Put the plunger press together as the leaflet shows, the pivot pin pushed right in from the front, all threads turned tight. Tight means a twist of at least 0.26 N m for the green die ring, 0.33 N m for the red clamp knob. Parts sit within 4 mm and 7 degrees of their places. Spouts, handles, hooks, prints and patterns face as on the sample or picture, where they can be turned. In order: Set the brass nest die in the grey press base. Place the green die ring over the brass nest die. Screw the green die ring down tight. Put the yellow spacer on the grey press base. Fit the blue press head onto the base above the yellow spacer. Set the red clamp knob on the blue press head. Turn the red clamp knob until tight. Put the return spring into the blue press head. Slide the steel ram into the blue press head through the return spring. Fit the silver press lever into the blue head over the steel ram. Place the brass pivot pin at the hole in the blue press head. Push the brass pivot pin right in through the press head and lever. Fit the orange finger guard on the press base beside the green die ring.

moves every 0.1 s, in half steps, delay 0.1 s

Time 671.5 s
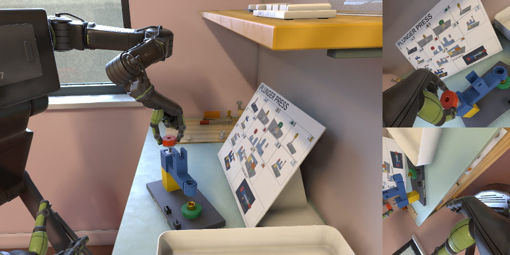C522 R432600374506483598544589513096t515488623i521606624m504606625r487607622l472604602e349580357 L482583439498600502404499471021t516479624i516431625m507455563r490457556l478458551e472526506

L499510501
L499510501
L499510501
L497510503
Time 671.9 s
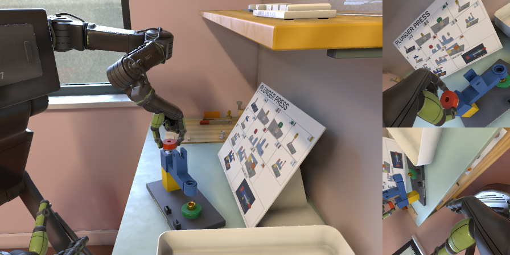C522 R432600374506483598544589513096t515488623i521606624m504606625r487607622l472604602e349580357 L482586439498600502404498471021t516479624i516431625m507455563r490457556l478458551e472527506

L497506503
hold
hold
L499502501499530501500t501481495i502518495e501484524
L499502501499560501500t501483496i501517496
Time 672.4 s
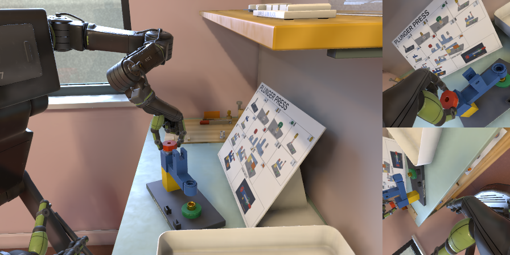C522 R432600374506483598544589513096t515488623i521606624m504606625r487607622l472604602e349580357 L482587439498600502404499471021t516479624i516431625m507455563r490457556l478458551e472528506

L499500501499584501500t501484497i502515497
L499500501499600501500t501485497i502514497
L497500503499608501500e480478592
L497500503499608501500t500486497i502513497
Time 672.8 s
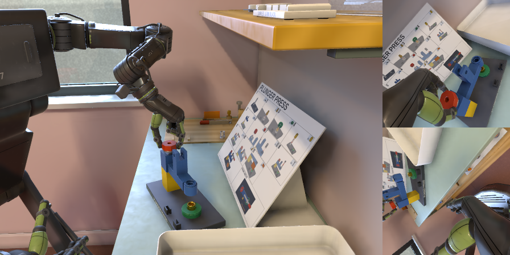C522 R432600374506483598544589513096t515488623i521606624m504606625r487607622l472604602e349580356 L482587438497600502404497527022t516479624i515431625m507455563r490457556l478458551e471524520

L497500503499596501500e482474559
L496500504497582503500e488470537
L496500504497574503500
L497500503497570500500t498487498i502513497
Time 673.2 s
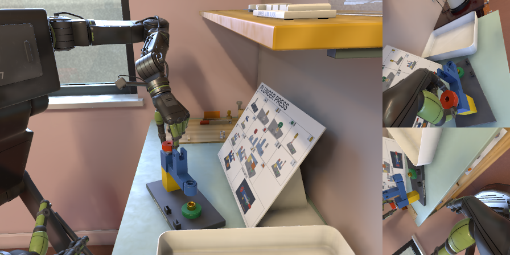C522 R432600374506483598544589513096t515488623i521606624m504606625r487607622l472604602e349580357 L482587438497600502445497584021t517479624i515430625m507455563r490457556l478458551e467518532

L499500504497566500500
L500500503500564500500
L500500503500568500500t499488497e506530483
L500498503499572501500e506558477
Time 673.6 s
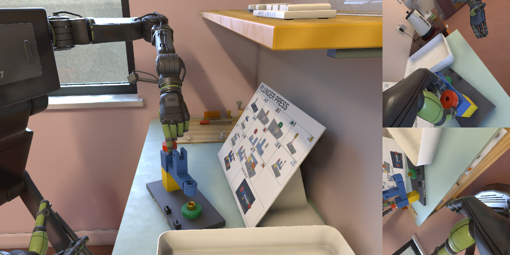C522 R432600374506483598544589513096t515488623i521606624m504606625r487607622l472604602e349580357 L481587438498600502492498600021t516478625i515430625m507455563r490457556l478458551e467516533

L500498503500578503500e506564469
L500498503500590503500
L500498503499600501500t499491498i502511498
L499498501499592501500t499497499i500504499e517510420
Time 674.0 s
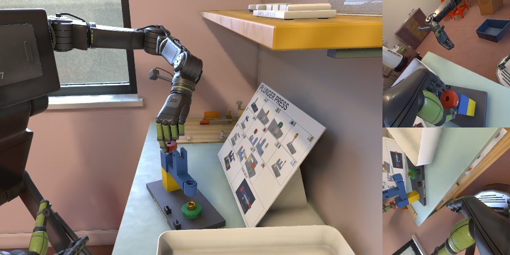C522 R432600375506483598544589513096t515488623i521606624m504606625r487607622l472604602e349580357 L481587439498600502549499587021t516478624i515429625m507455563r490457556l478458551e469527525

L499498501499576501500t500501500i500499500
L499496501500548500500t500503500i500497500
L499496501500516497500t499505500i500496500
L497496503500478497500t499507500i500492500m500501504r500501502l500501501
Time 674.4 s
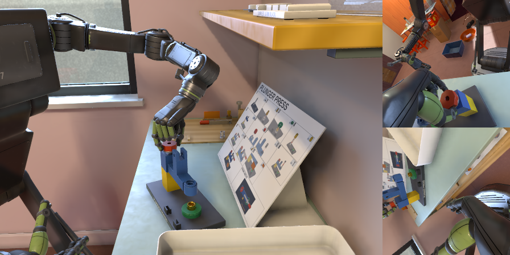C522 R432600374506483598544589513096t515488623i521606624m504606625r487607622l472604602e349580357 L481587438498600501587502549024t517480624i515427625m507455563r490457556l478458551e472529512

L499498504499448499500t499504500i500494500m500502507r500502506l501502506
L499498504500422500500i500497500m500502508r500502504l500501504e488492568
L500498503500406500500m500500506r500503504l500501503
L499498501499408499500m500500504r500502504l501501503
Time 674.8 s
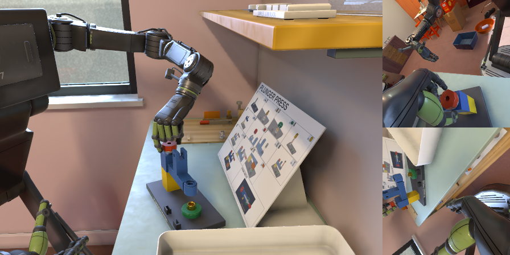C522 R432600374506483598544589513096t515488623i521606624m504606625r487607622l472604602e349580357 L482587439499600501566500575032t516486624i515421625m507457569r490459560l478460555e470528521

L497498503499416499500e484476555
L499498501499422501500m500500502
L497496500499426501500r500499502l500500502
L496498501500430500500e493500515
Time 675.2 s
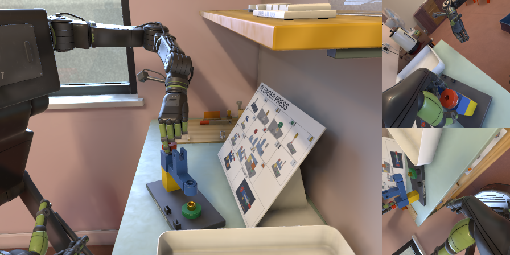C522 R432600375506483598544589513096t515488623i521606624m504606625r487607622l472604602e349580357 L482587439499600501507499600032t515486624i515421625m507457574r490461564l479461558e466523534

L496498501500430500500e491530511
L499500501500422500500e490562501
L501498501500414500500e493572484
L501496499499406499500
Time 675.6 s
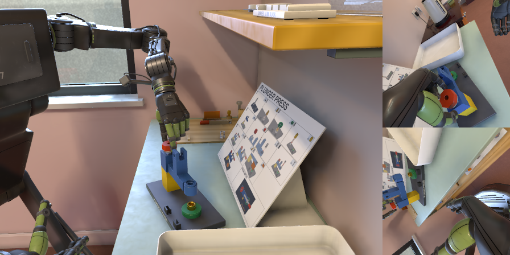C522 R432600374506483598544589513096t515488623i521606624m504606625r487607622l472604602e349580357 L481587439498600501455498589032t515486624i515421625m507457574r490460566l479461559e464529536

L501498499500402497500t499495500i500505500
L500498500501410499500
L499498501501426499500t500495500i500505500e515518435
L499498501501456499500t500496500i500505500
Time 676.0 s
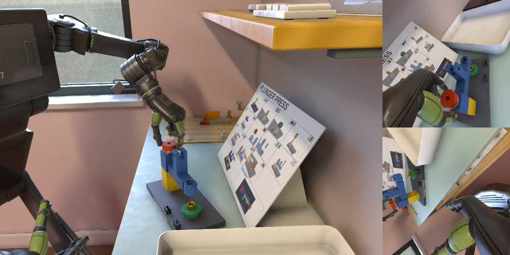C522 R432600374506483598544589513096t515488623i521606624m504606625r487607622l472604602e349580357 L482587439499600500408499540027t515482624i515424625m507457574r490460566l479461559e466539526

Lt500497500i500505500
Lt500497500i500506500
L499498501501500501500t501500500i500502500
Lt500495499i501507498m500500499r500500499
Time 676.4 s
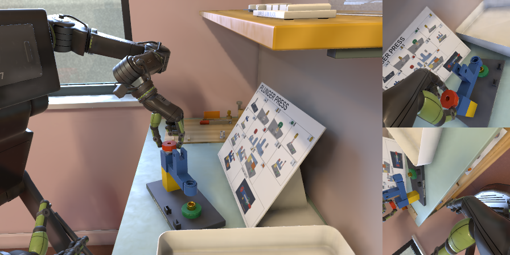C522 R432600374506483598544589513096t515488623i521606624m504606625r487607622l472604602e349580357 L482587439499600500402499522022t515479624i515428626m507457574r490460566l479461559e467540521

L499500501500500500500t501491498i502511497m500500497r500500497l501500498
Lt501488498i502513497
L497498503500502500500m500500497r500500497l501499497
L497498503500522500500m500500497r500500497
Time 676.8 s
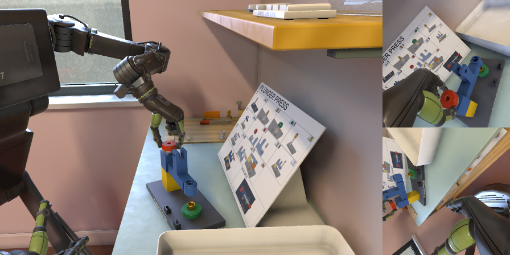C522 R432600374506483598544589513096t515488623i521606624m504606625r487607622l472604602e349580357 L482587439499600501402499521021t515479624i515429625m507456572r490460563l479461558e467540521

L499498501500548500500t500489498m500500497l501500498
L499498501500572500500m500500497r500500497l500500498
L497498503499586501500
L497498503499590501500m500500497r500499497l500500498
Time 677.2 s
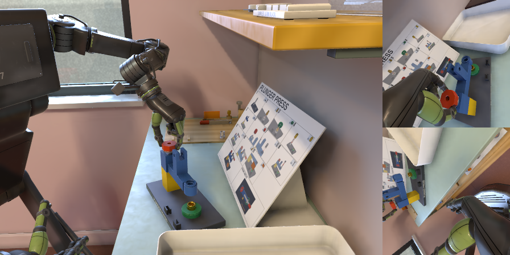C522 R432600374506483598544589513096t515488623i521606624m504606625r487607622l472604602e349580357 L482587439499600501414498551021t515478624i515429625m507456568r490460561l479461555e466537529

L497500500497590500500e494464534
L497498500497584500500t500490498m500500497r500499498l500499498
L499498501500578500500
L499498501500576500500
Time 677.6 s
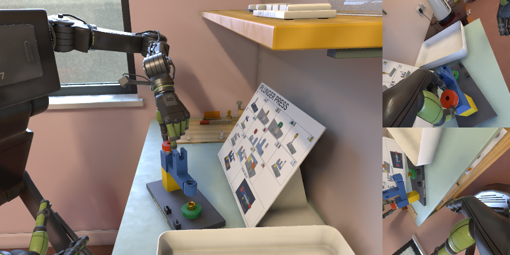C522 R432600375506483598544589513096t515488623i521606624m504606625r487607622l472604602e349580357 L482587439499600501463499593020t515478624i515428625m507456565r490459558l479460553e464531537

L499498501500576500500m500499498r499499499l500499499
L499498501500578500500
L496498501500584500500
L496498501500590500500t500492498i501511498r500499499
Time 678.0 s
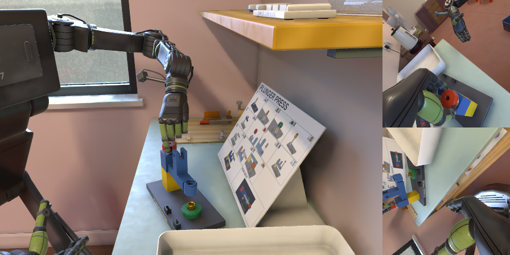C522 R432600374506483598544589513096t515488623i521606624m504606625r487607622l472604602e349580356 L482587439499600501519499598021t516478624i515428625m507456563r490458557l478459552e466531532

L497498503499582501500t500497499i500504499r500499500e518506435
L497498503499566501500t500501500i500499500r500501500
L497498503499540499500t501503500i501497500
L497498500500512497500t500505500i501495500r500501500
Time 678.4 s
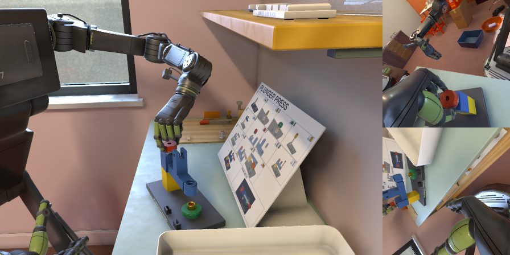C522 R432600374506483598544589513096t515488623i521606624m504606625r487607622l472604602e349580357 L482587439498600500570501571022t515479624i514427625m507455562r490458556l478459551e469533520

L499498501501476499500t499506500i500494500m500501505r500501504l500501501
L499498501500446500500m500502507l501502506
L500498503500424500500m500501509r500501507e485490562
L500498503499412499500l500501503
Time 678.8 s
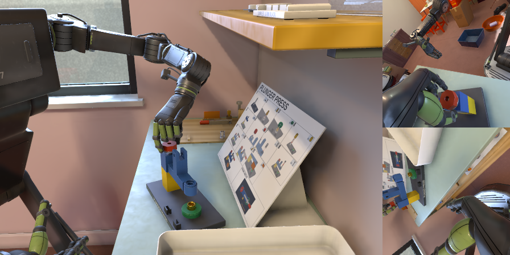C522 R432600374506483598544589513096t515488623i521606624m504606625r487607622l472604602e349580357 L481587439499600501560500580031t515485624i515421625m507457567r490460559l478460553e468533523

L497498503499412499500m499499504r500500504l500500502
L496498501499418501500m499499502r500500502l500500502
L497498500499424501500m500500502r500500502e488500525
L497498500500424500500l500500502e490518513
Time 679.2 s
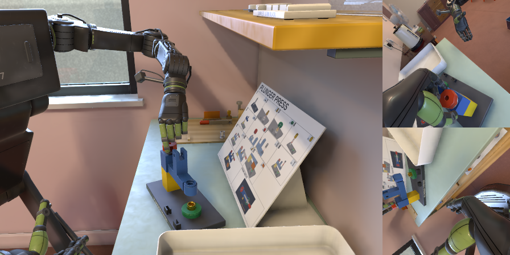C522 R432600375506483598544589513096t515488623i521606624m504606625r487607622l472604602e349580356 L481587439499600501501499600032t515486624i515421625m506456573r490460565l478461558e465530535

L499498501500420500500
L500498500500416500500
L500498500500410500500l501500500
L500498500500402500500
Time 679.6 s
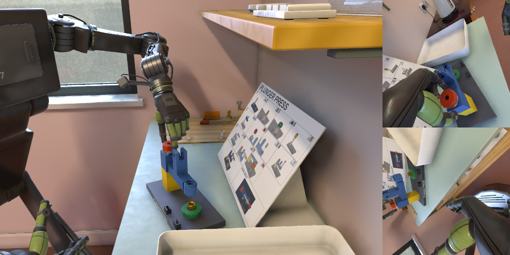C522 R432600375506483598544589513096t515488623i521606624m504606625r487607622l472604602e349580357 L481587439498600501445498584032t515486624i515421625m506457574r490460566l478461560e464533536

L500498500500396500500
L500498500501394499500t500495500i500505500
L497498500501406499500
L497498500501426499500t500495500i500505500e508520425
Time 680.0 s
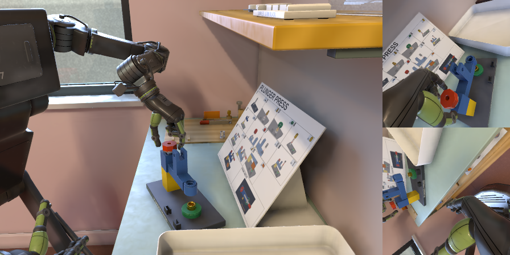C522 R432600374506483598544589513096t515488623i521606624m504606625r487607622l472604602e349580357 L482587439498600500403498524031t515485624i515422625m506457574r490460566l479461559e466541522

L499498501503458500500t500496500i500505500
Lt500497500i500505500
L499498504t500497500i500501500
L497500503500500500500t500497500i500499500
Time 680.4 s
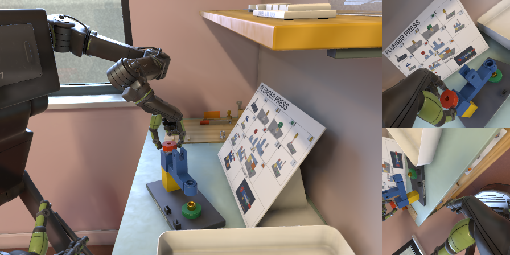C522 R432600374506483598544589513096t515488623i521606624m504606625r487607622l472604602e349580357 L482587439499600500401499489023t515480624i515427626m507457574r490460566l479461559e467544512

L497500503t500501500i500502500
Lt500497500i501508499m500500499r500500499
L500498503500504500500t500492499i501512498m500500497r500500497l500500498
L499498501500528500500t501489498i502514497
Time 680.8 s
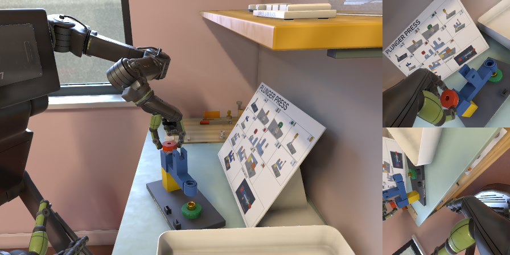C522 R432600374506483598544589513096t515488623i521606624m504606625r487607622l472604602e349580357 L481587439499600500401499489022t515479624i515427626m507457574r490460566l479461559e467544512

L499498501500558500500m500500497r500500497l501500497
L497498503500584500500t501488497i502514497m500500497r500500497
L497498503500598500500m500500497l501499498e486468586
L497498503499604501500m500500497r500500497l500500498
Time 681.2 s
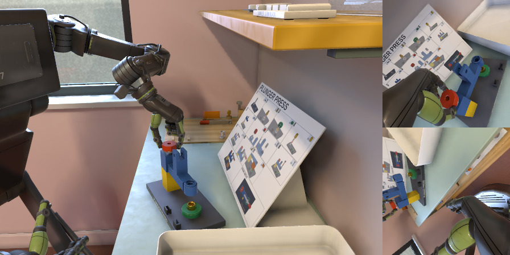C522 R432600374506483598544589513096t515488623i521606624m504606625r487607622l472604602e349580357 L482587439499600501404499527020t516478624i515429625m507457570r490460562l479461556e466541523

L497498503499602501500m500500497l500500498e486458563
L496498501499592501500t499489498m500500497r500499497l500500498
L496498501499582501500
L499498501499578501500m500500497r500499498l500499498
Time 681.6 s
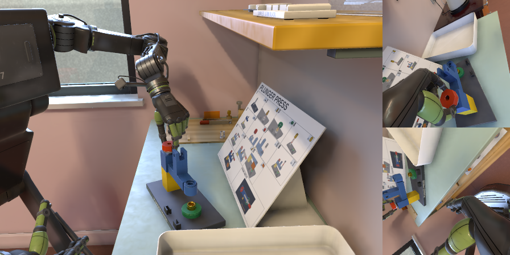C522 R432600374506483598544589513096t515488623i521606624m504606625r487607622l472604602e349580357 L482587439499600501447498585020t516477624i515428625m507457566r490460559l479460554e464533536

L499498501499576501500
L499498501500576500500
L499498501500578500500t501489498m500499499r499499499l500499499
L499498501500586500500
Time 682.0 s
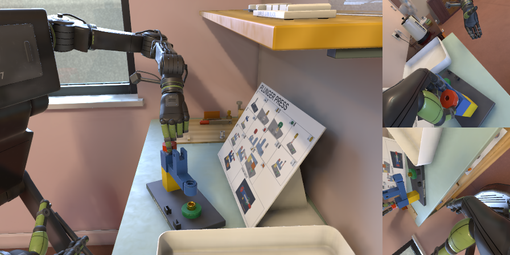C522 R432600374506483598544589513096t515488623i521606624m504606625r487607622l472604602e349580357 L482587439499600501502499600020t515477624i515428625m507457564r490459557l479459552e465531535

L499498501500590500500t501492498i501511498r500499499
L497498503500584500500t500497500i500504500r501500500
L496498501500570500500t499501500i500499500m500501501r501501501l500501501
L497498500500542500500t499503500i500497500r500501501
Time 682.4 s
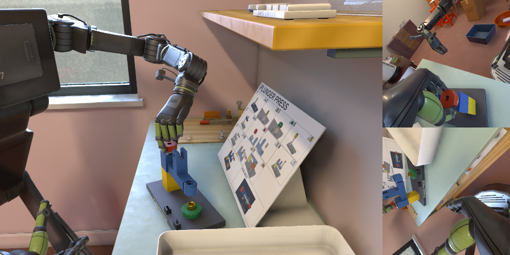C522 R432600374506483598544589513096t515488623i521606624m504606625r487607622l472604602e349580357 L482587439499600500560500580021t515478624i515428626m507456563r490458556l478459551e468534523

L499498501500510500500t500505500i501495500
L500498503500474500500t499506500i500493500m500500505r499500503l501501503
L499498501500444500500t500505500i500496500m500500506r500501504l501501504
L499498504500422500500m500500506r500500507l500501503e485488562
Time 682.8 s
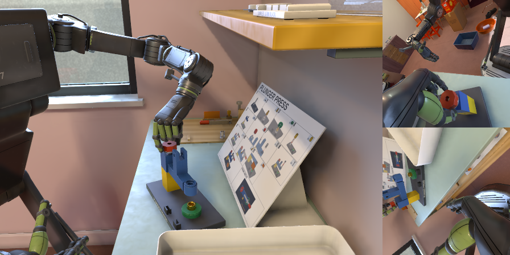C522 R432600374506483598544589513096t515488623i521606624m504606625r487607622l472604602e349580357 L481587439498600500568501573028t515483624i515423626m507457565r490460558l478460553e469535521

L499498504499410499500t500501500m500500506l500500502
L499496501499410499500l500500502
L497496500500418500500r500500502
L497498500500422500500l500500502e488504522
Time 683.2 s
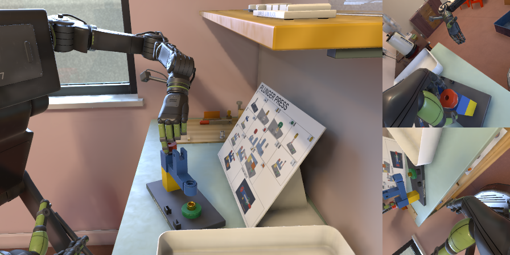C522 R432600375506483598544589513096t515488623i521606624m504606625r487607622l472604602e349580357 L482587439499600501513499599032t515486624i515421626m507457573r490460565l478461557e465532534

L497500500500420500500e486536511
L499500501500416500500m500500501l501500502e489548497
L500498500500410500500
L500496500499404499500
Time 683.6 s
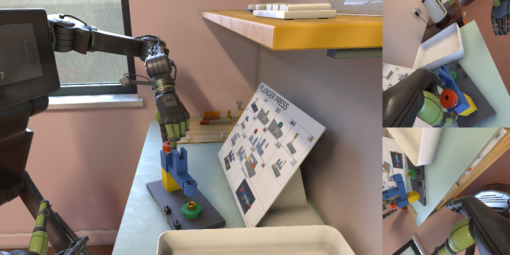C522 R432600374506483598544589513096t515488623i521606624m504606625r487607622l472604602e349580357 L481588439498600501454498589032t515486624i515421626m507457574r490460566l478461559e462537537

L500498500499400499500
L500498500501398499500t500499500i500502500
L499498499503404500500t500495500i500505500
L500498500503418500500i500506500
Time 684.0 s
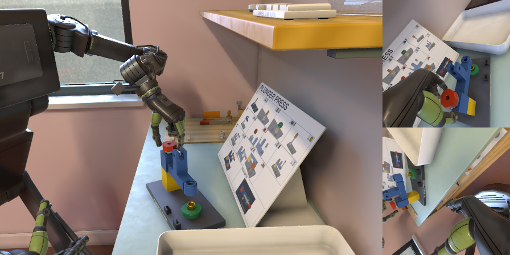C522 R432600375506483598544589513096t515488623i521606624m504606625r487607622l472604602e349580357 L481587439499600500407499536032t515486624i515421626m507457574r490460566l479461560e464545525

L497498503503446500500t500495500i500506500
Lt500496500i500506500
L499498504500494500500t500496500i500501500
Lt500496500
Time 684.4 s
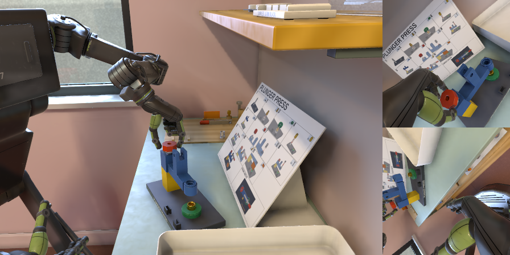C522 R432601374506483598544589513096t515488623i521606624m504606625r487607622l472604602e349580357 L481587439499600500400499495023t515480624i515427626m507457574r490460566l479461560e465550514

Lt500499500
L499500501501518499500t500497499i501508498m500500499e503486514
L500500500501546499500t500492498i501514497m500500497r500500497l500500498
L499498501500572500500t501489498i502516497
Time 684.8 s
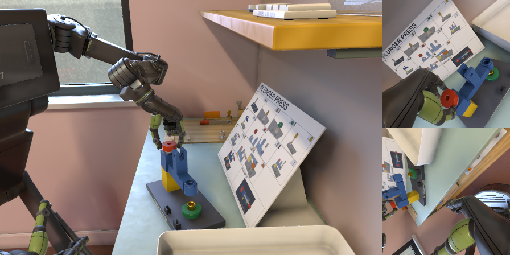C522 R432600374506483598544589513096t515488623i521606624m504606625r487607622l472604602e349580357 L481587439499600500400499500022t515478624i515427626m507457574r490460566l479461560e465549515

L497498503499590501500t501488498m500500497r500500497l501500497
L497498503499598501500m500500497r500500497
L496498501499602501500t500489498m500500497r500500497l501500498
L496498501499598501500m500500497r500500497l500500498e495456547
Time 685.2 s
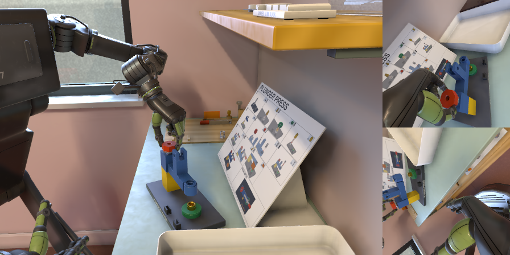C522 R432600375506483598544589513096t515488623i521606624m504606625r487607622l472604602e349580357 L482587439499600501418499558020t516478624i515428626m507457570r490460562l479461557e463542530

L499498501499590501500
L499498501499582501500m500500497r500500497l500500498
L497498503499580499500
L497498503500580500500m500500497l500499498
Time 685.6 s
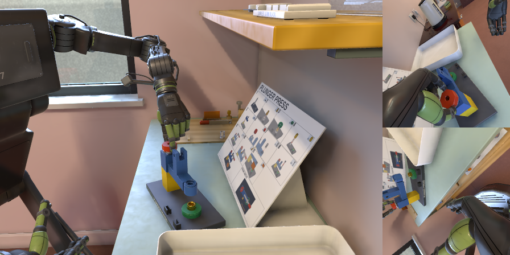C522 R432600374506483598544589513096t515488623i521606624m504606625r487607622l472604602e349580357 L482587439499600501473499596020t515478624i515429626m507457567r491460560l479461554e463535537

L499498501500584500500r499499498l500499498
L499500501500590500500
L497498503500590500500t500494499i501508499r500499500
L497498503500580500500t500499500i500501500m500500501r501501501l500501501
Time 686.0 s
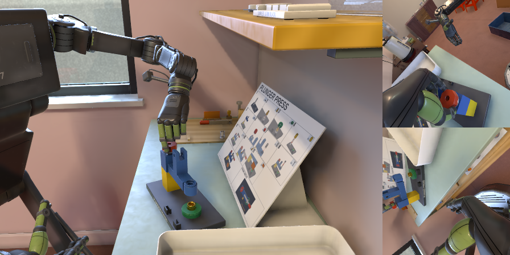C522 R432600374506483598544589513096t515488623i521606624m504606625r487607622l472604602e349580357 L482587439499600500535500594020t515478624i515429626m507457564r490460557l479460552e466536530

L497498500500558500500t500502500i500498500
L497498500500530500500t500504500i500496500
L497498503500496500500t499507500i500492500m500500502r500500502l500500502e501494501
L500498503501460499500t499507500i500494500m500500505r499500503l501501502e494492531
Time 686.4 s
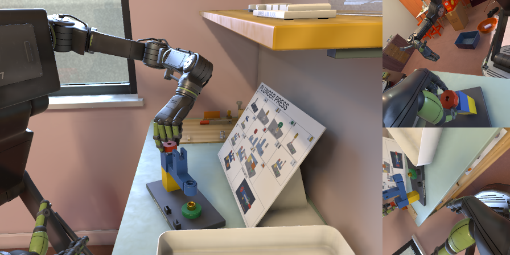C522 R432600374506483598544589513096t515488623i521606624m504606625r487607622l472604602e349580357 L481587439499600500571501570024t516480624i515426626m507457565r491461558l478460553e468537520

L500498503501434499500t499504500m500500506r499501503l500500505
L499498501500416500500t500501500i501500500m499500506r499499505l500500504
L497500503499410499500
L497498503497412500500m500500503r500499503l500500502
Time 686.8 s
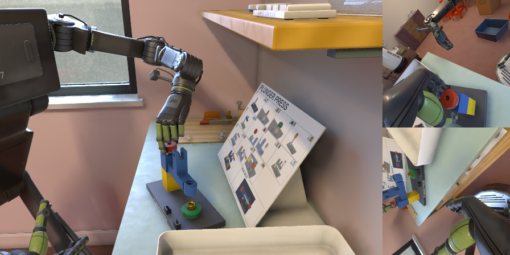C522 R432600374506483598544589513096t515488623i521606624m504606625r487607622l472604602e349580357 L482587439499600501534499594033t515486625i515420626m507457571r490461562l478461557e466536529

L497498500499416501500r500500502
L496498499500416500500e487526513
L497498500500414500500l501500501e482564495
L500498500500414500500t500495500i500505500e482576481
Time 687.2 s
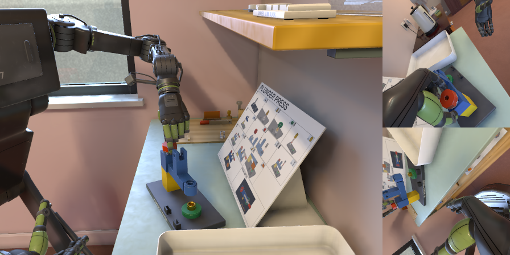C522 R432600375506483598544589513096t515488623i521606624m504606625r487607622l472604602e349580357 L481588439499600501472499596032t515486625i515421626m507457574r490460565l478461559e462537537

L501498501500420500500
L501496501499436499500t500495500i500506500
L500498500501464499500t500496500i500507500
L499498501501488499500t500496500i500507500
